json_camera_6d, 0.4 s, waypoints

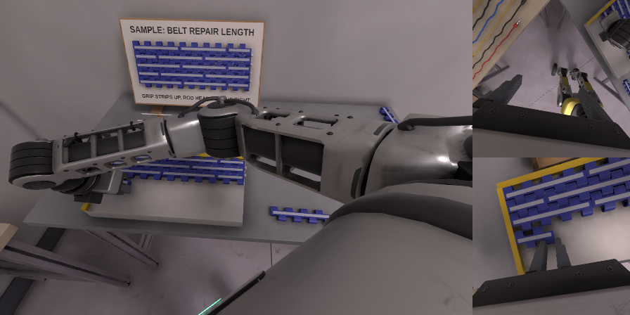R -291 79 492, 3 32 95, 100 6 -5, 17. L -376 101 63, 0 63 78, 85 -41 33, 110. Base. Head -32 51. Camera 483, 0 -63 -78
{"right": {"position": [-0.291, 0.079, 0.492], "rotation": [0.073, -0.944, 0.322, 0.997, 0.059, -0.051], "gripper": 0.017}, "left": {"position": [-0.376, 0.101, 0.063], "rotation": [-0.526, -0.660, 0.536, 0.850, -0.408, 0.331], "gripper": 0.110}, "base": [0.000, 0.000, 0.000], "head": [-0.554, 0.889]}

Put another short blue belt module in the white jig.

{"right": {"position": [-0.291, 0.070, 0.500], "rotation": [0.073, -0.944, 0.322, 0.997, 0.060, -0.050], "gripper": 0.000}, "left": {"position": [-0.376, 0.101, 0.063], "rotation": [-0.526, -0.660, 0.537, 0.850, -0.408, 0.332], "gripper": 0.110}, "base": [0.000, 0.000, 0.000], "head": [-0.552, 0.889]}
